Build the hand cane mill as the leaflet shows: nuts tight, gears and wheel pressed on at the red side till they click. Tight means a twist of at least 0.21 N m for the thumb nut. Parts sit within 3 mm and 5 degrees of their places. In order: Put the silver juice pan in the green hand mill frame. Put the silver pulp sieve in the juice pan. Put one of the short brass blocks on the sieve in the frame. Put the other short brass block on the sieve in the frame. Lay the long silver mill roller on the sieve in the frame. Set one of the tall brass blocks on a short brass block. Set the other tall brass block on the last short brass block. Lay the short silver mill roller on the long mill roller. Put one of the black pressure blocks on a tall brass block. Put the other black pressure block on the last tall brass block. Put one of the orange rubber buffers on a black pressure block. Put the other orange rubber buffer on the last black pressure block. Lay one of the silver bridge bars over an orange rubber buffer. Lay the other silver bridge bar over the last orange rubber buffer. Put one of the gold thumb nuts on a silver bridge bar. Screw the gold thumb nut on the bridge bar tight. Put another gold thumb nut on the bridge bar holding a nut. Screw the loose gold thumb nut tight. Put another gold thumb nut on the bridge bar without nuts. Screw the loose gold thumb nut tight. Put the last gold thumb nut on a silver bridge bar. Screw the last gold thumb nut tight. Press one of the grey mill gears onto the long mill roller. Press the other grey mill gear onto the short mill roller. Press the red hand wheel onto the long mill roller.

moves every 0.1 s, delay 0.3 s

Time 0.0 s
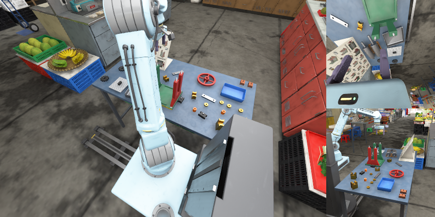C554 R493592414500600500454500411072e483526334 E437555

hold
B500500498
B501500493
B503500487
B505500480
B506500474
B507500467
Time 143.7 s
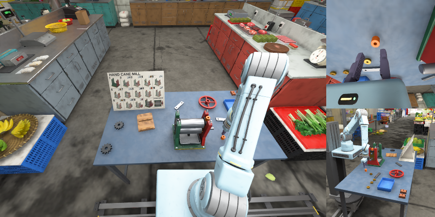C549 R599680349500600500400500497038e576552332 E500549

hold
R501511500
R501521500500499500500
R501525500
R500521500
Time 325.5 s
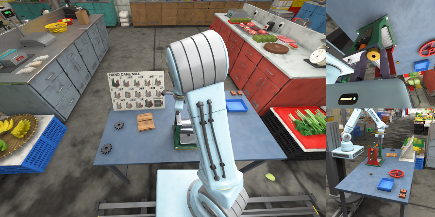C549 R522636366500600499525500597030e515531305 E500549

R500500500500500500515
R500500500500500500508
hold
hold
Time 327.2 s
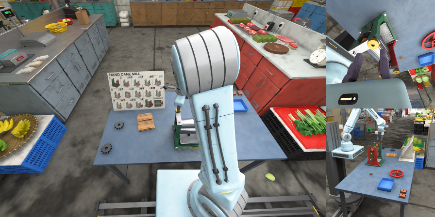C549 R525626366500600499528500596042e518529300 E500549

R564503502500467500500
R563504502500465499500
R562505502500465499500
R560507502499464500500
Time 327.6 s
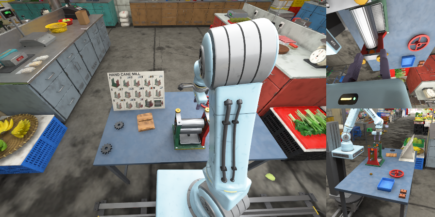C549 R548623367500600500489500599042e530526301 E500549

R560510502499463500500
R559517502500462500500
R557524502501462499500
R552533502501462499500
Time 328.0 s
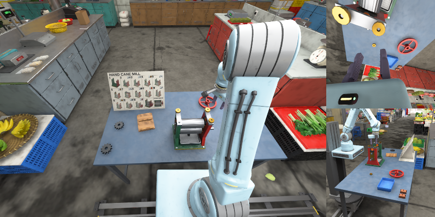C549 R575626368500600499440501580042e543527307 E500549

R547542501500462500500
R539550501500463500500
R529555502500465499500
R520559502500467499500
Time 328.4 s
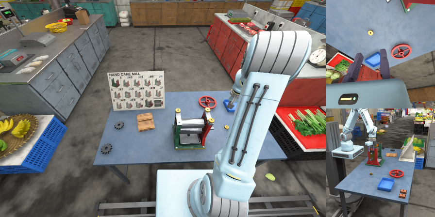C549 R599638368500600500406500535042e560533316 E500549

R514561501500469500500
R508555500501474500500
R503546500501480500500
R499533501501488499500
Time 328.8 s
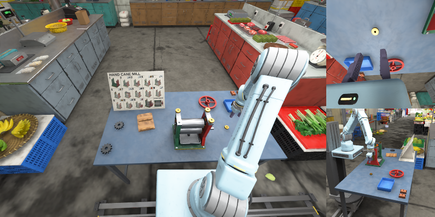C549 R611662368500600500401500484042e578546325 E500549

R499521501500495499500
R499510500
R499504500500500500500
hold
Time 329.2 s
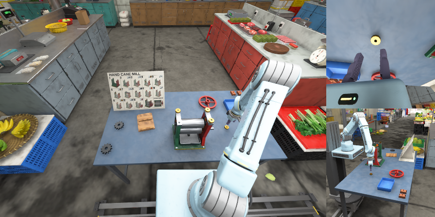C549 R613680368500600500409500460042e588558332 E500549

R500500500
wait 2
R500511500
R500522500
R500525500
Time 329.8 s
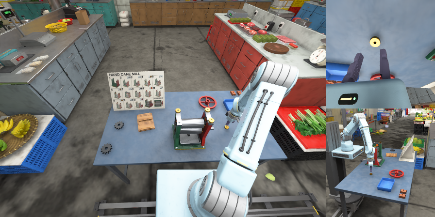C549 R613681369500600500409500459042e589560333 E500549

R499522499
R499517499
R500512500500499500500
R500506500
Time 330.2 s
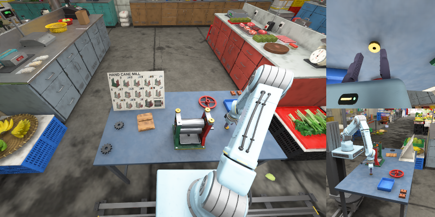C549 R613689368500600500409500459042e591565336 E500549

hold
hold
R500500501500500500477
hold
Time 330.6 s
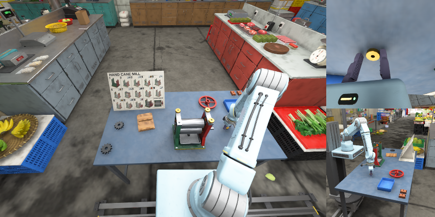C549 R613694368500600500409500459042e592570338 E500549

R500500500
hold
hold
hold
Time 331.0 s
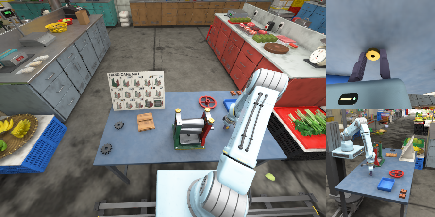C549 R613694369500600500409500459030e592570338 E500549

R500495500
R500486500
R500481500
R500480500
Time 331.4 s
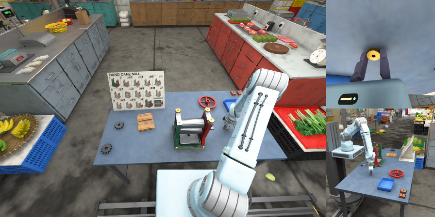C549 R613694368500600500409500459029e592570338 E500549

R500485500
R500489500
R500494500
hold
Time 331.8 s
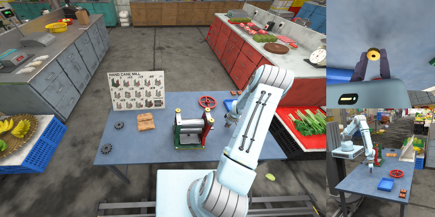C549 R613686368500600500409500459029e591564335 E500549

hold
hold
R500486500
R500471500500499500500e490480490
R499457499500493500500e488471482
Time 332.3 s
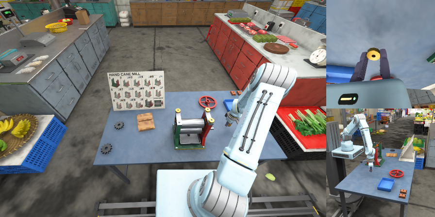C549 R613684368500600500409500459029e590562334 E500549

R497450499500485500500e489467475
R494443498500477500500e488465470
R488441496500471501500
R481442495499466500500
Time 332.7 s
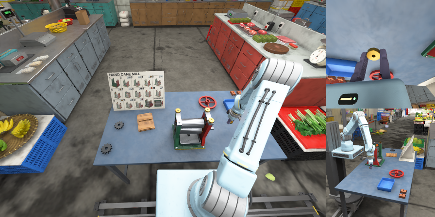C549 R613673368500600500411500455029e587555329 E500549

R475446492499464500500
R465452490499462500500
R458458487500461501500
R452466486500461501500
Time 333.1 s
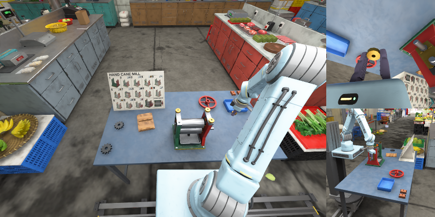C549 R608648367500600500437501423029e581539315 E500549

R447473485499460500500
R444482484499460500500
R442488483499459501500
R441491482500460501500
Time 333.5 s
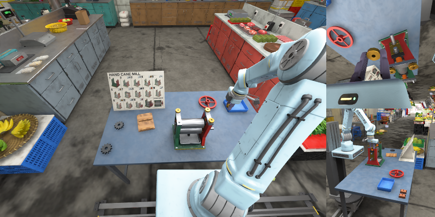C549 R590629362500600501490501401029e571527300 E500549

R441493483500461501500
R440495483500462500500
R440496483499464500500
R441497483499466501500
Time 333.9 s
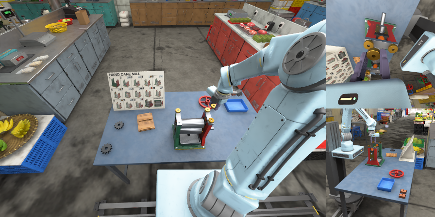C549 R566623355500600500548500412029e561522290 E500549

R445501484500469501500
R455510487500475501500
R467518490500482501500
R483519496500491501500
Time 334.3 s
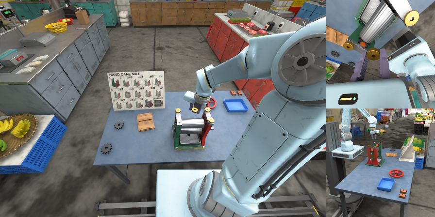C549 R540621347501600500587499450029e552519284 E500549

R494515498500497501500
R499509500
R500503500500500500500
R500500500
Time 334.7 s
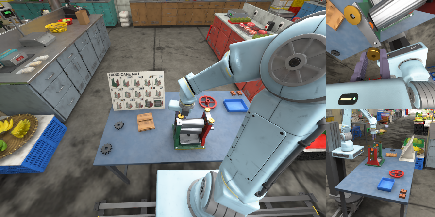C549 R526627343500600500597500476029e551520288 E500549

R500500500
hold
hold
hold
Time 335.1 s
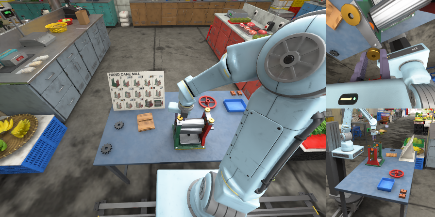C549 R526629343500600500597500476029e551521290 E500549

R500504499500499500500
R500509499500497500500
R500510499
R500509500
R500508500
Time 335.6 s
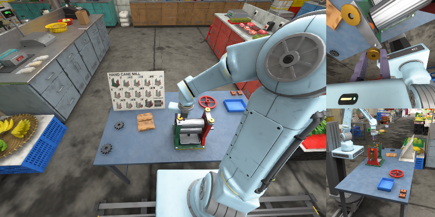C549 R526630343500600500597500477029e551521291 E500549

R499506500500502500500
R499503498500516500500
R498501496501532500500
R496500496501544500500
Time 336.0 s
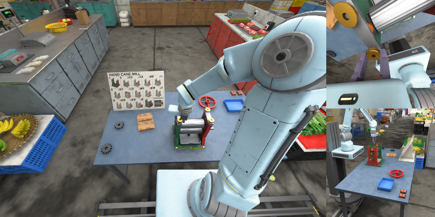C549 R526634343500600500598500479029e552522294 E500549

R495500495500550500500
R494500496500552500500
R493500497500553500500
R493500499500552500500
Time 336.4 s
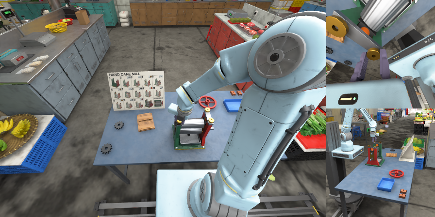C549 R525635341500600500581500441029e549522294 E500549

R493500500500552500500
R493500501501551501500
R493500502501553500500
R494500504500553500500
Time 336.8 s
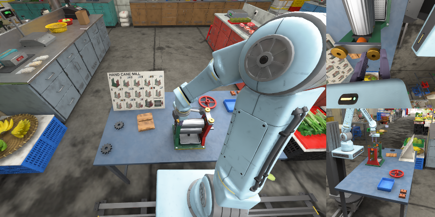C549 R522635340501600500515500401029e545521292 E500549

R494500505500553500500
R495500506500553500500
R497500507500554500500
R498500507501556500500
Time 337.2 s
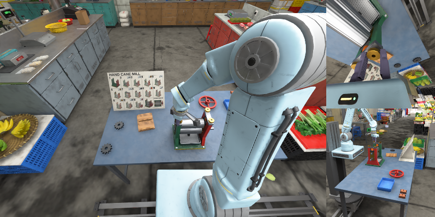C549 R520635341500600500441500419029e541521293 E500549

R499500508501556500500
R501500507500555501500
R502500507500556501500
R504500506500556500500
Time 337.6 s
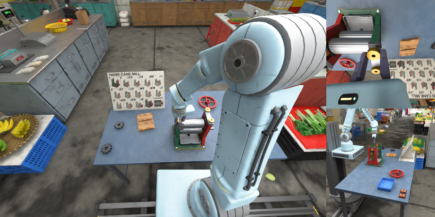C549 R518635343500600500401500488029e537522293 E500549

R505500505500557500500
R506500504500556500500
R506500503501555500500
R507500501501556500500
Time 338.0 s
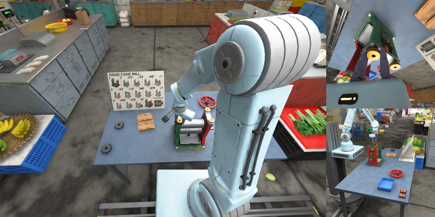C549 R519635346500600500424500565029e534523294 E500549

R507500500500555500500
R507500498500556500500
R506500497501556500500
R505500496501555500500
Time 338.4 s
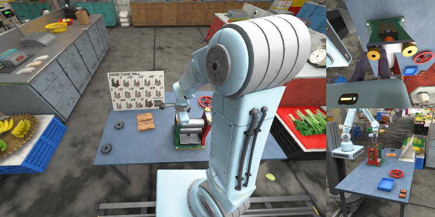C549 R522635347500600500497500600029e531523294 E500549

R504500495501556500500
R503500494500552500500
R502500494500545500500
R501500496500534500500
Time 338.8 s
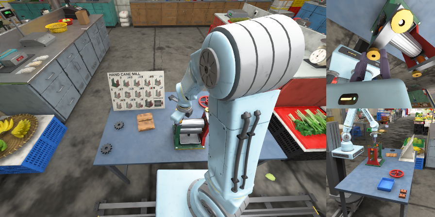C549 R525635346500600500573500569029e528523292 E500549

R500500498500517500500
hold
hold
R500500500500500500515
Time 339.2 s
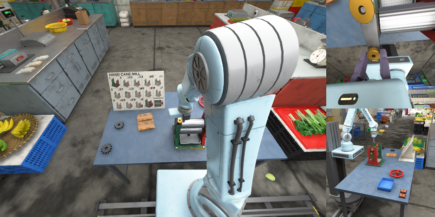C549 R526635344500600500600500509029e525523290 E500549

R500500500500500500511
hold
hold
R500500500500498500500
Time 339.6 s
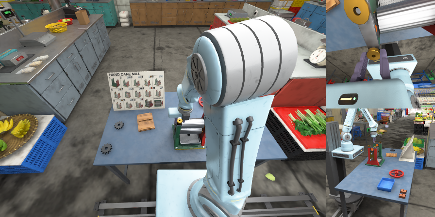C549 R526635344500600500600500505029e524523289 E500549

R501500503500485500500
R502499507500468500500
R500499509499454500500
R497500508499446500500
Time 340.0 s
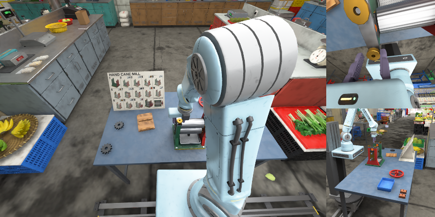C549 R526635344500600500600500506040e524523289 E500549

R494500507500443500500
R492500506500442500500
R491500504500442500500
R491500502500441500500
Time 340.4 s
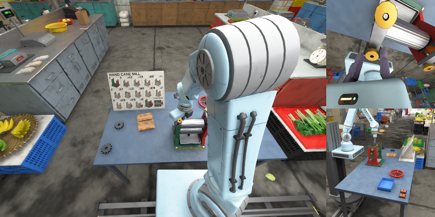C549 R526635347500600499577500564040e527523292 E500549

R491500499500441500500
R491500497500441500500
R491500496500441500500
R492500494500441500500
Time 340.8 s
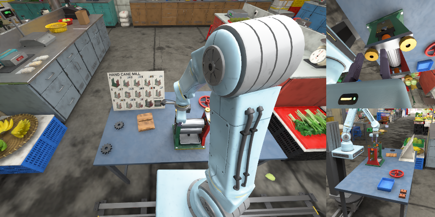C549 R522635348500600500500500600040e530523294 E500549

R494500492500442499500
R496500491500442499500
R498500491500442500500
R500500491500444500500
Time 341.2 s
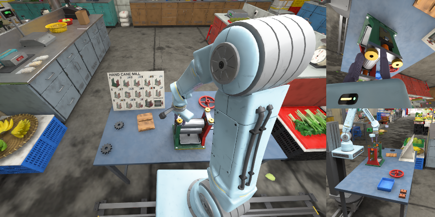C549 R518635347500600500423500563040e534523294 E500549

R502500491500445500500
R503500492500446500500
R505500493500448500500
R507500494500448500500
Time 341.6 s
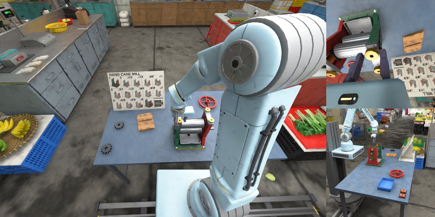C549 R517635343500600500401500483040e537522293 E500549

R507500496500448500500
R508500497500449500500
R508500498500450499500
R509500500500449499500
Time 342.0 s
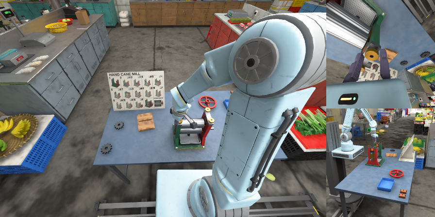C549 R519635340499600500443500418040e541521292 E500549

R508500502500449500500
R508500503500450500500
R507500504500449500500
R506500506499450500500
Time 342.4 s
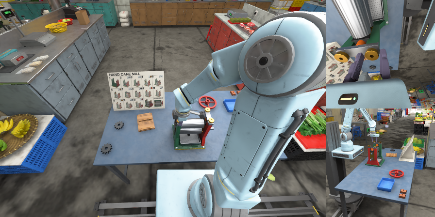C549 R523635339500600500516500401040e545521292 E500549

R505500507499454500500
R503501505500466500500
R501500502500483500500
hold
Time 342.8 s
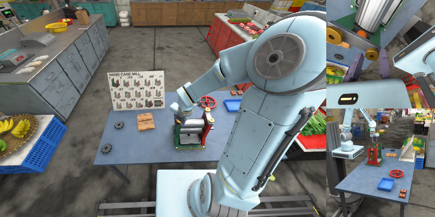C549 R526635341500600500579500439040e549521293 E500549

hold
R498501500
R496501501500500500478
R496500501
